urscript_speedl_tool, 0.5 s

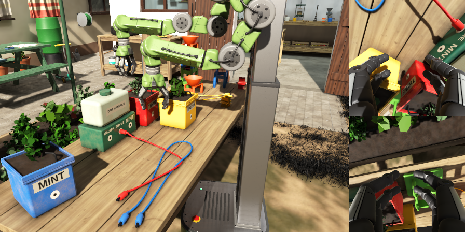R -260 347 1449, 2 100 -2, 59 0 81, 26, tips 18 -21 147, 18 21 146, -18 21 147, -18 -22 147. L -91 407 1109, -1 99 12, -100 0 -8, 70, tips 18 43 146, 18 -43 147, -18 -43 147, -18 43 147. Base. Camera 542, 0 38 92, 100 1 0

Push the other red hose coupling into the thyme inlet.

speedl(in_tool([0.000, 0.001, 0.000, 0.00, 0.00, 0.00]), a=5) # right
rq_move(202) # right
set_thumb([0.000, 0.000, 0.000]) # right
set_index([0.000, 0.000, 0.000]) # right
set_middle([0.000, 0.000, 0.000]) # right
set_ring([0.000, 0.000, 0.000]) # right
speedl(in_tool([0.016, -0.086, 0.024, 0.10, -0.10, 0.64]), a=5) # left
rq_move(113) # left
set_thumb([0.000, 0.000, 0.000]) # left
set_index([0.000, 0.000, 0.000]) # left
set_middle([0.000, 0.000, 0.000]) # left
set_ring([0.000, 0.000, 0.000]) # left
set_base([0.000, 0.000, 0.000])
